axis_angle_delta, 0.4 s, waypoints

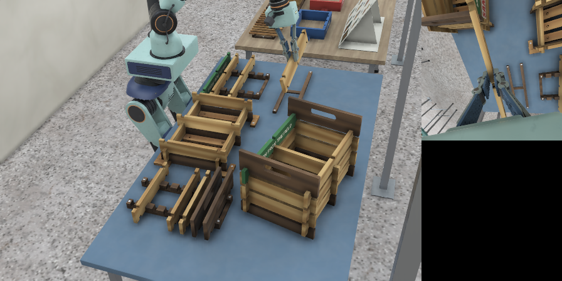R 585 -128 1116, 25 -1 -97, -97 -1 -25, 11. Base. Camera 912 -1645 1944, -32 73 -61, 93 35 -7

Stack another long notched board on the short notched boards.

position: -9.6 -10.1 -6.6; rotation: -0.06 1.00 -0.01 8.2; gripper: 0.1
base: 0.0 0.0 0.0
